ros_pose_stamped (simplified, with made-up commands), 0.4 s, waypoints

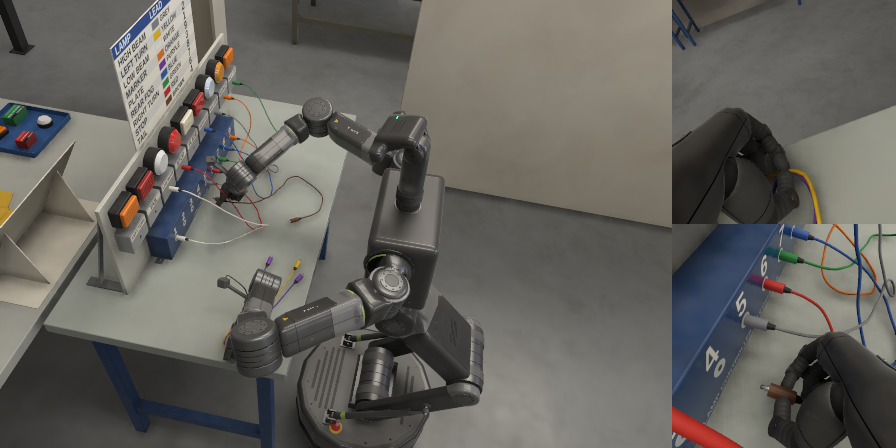R 602 -188 38, 44 25 -86, 2 -96 -27, 1, tips 17 35 106, 19 57 108, 7 46 63, -11 43 55, -22 42 51. L 400 304 1, 34 3 -94, 8 -100 0, 0, tips 18 -38 107, 19 -51 109, 6 -45 63, -10 -44 55, -22 -42 51. Base. Camera 67 969 1299, 8 -68 -73, -98 -20 8
right_pose: {position: {x: 0.6018, y: -0.1883, z: 0.0378}, orientation: {x: -0.964, y: 0.022, z: -0.227, w: 0.136}}
right_gripper: {position: 0.0015}
right_thumb: {thumb_x: 0.0175, thumb_y: 0.0346, thumb_z: 0.1060}
right_index: {index_x: 0.0188, index_y: 0.0565, index_z: 0.1076}
right_middle: {middle_x: 0.0066, middle_y: 0.0456, middle_z: 0.0627}
right_ring: {ring_x: -0.0106, ring_y: 0.0429, ring_z: 0.0553}
right_little: {little_x: -0.0225, little_y: 0.0419, little_z: 0.0509}
left_pose: {position: {x: 0.3997, y: 0.3039, z: 0.0014}, orientation: {x: -0.984, y: -0.041, z: -0.175, w: 0.008}}
left_gripper: {position: 0.0000}
left_thumb: {thumb_x: 0.0183, thumb_y: -0.0377, thumb_z: 0.1068}
left_index: {index_x: 0.0193, index_y: -0.0509, index_z: 0.1086}
left_middle: {middle_x: 0.0065, middle_y: -0.0451, middle_z: 0.0626}
left_ring: {ring_x: -0.0098, ring_y: -0.0436, ring_z: 0.0553}
left_little: {little_x: -0.0221, little_y: -0.0419, little_z: 0.0509}
base: {forward: 0.0000, left: 0.0000, turn_left: 0.000}

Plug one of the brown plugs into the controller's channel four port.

right_pose: {position: {x: 0.6020, y: -0.1888, z: 0.0385}, orientation: {x: -0.964, y: 0.022, z: -0.228, w: 0.139}}
right_gripper: {position: 0.0000}
right_thumb: {thumb_x: 0.0184, thumb_y: 0.0446, thumb_z: 0.1010}
right_index: {index_x: 0.0199, index_y: 0.0465, index_z: 0.1027}
right_middle: {middle_x: 0.0066, middle_y: 0.0456, middle_z: 0.0617}
right_ring: {ring_x: -0.0106, ring_y: 0.0439, ring_z: 0.0543}
right_little: {little_x: -0.0225, little_y: 0.0419, little_z: 0.0499}
left_pose: {position: {x: 0.3997, y: 0.3037, z: 0.0015}, orientation: {x: -0.984, y: -0.040, z: -0.175, w: 0.009}}
left_gripper: {position: 0.0004}
left_thumb: {thumb_x: 0.0184, thumb_y: -0.0481, thumb_z: 0.1007}
left_index: {index_x: 0.0214, index_y: -0.0399, index_z: 0.1013}
left_middle: {middle_x: 0.0065, middle_y: -0.0451, middle_z: 0.0628}
left_ring: {ring_x: -0.0102, ring_y: -0.0432, ring_z: 0.0557}
left_little: {little_x: -0.0217, little_y: -0.0419, little_z: 0.0512}
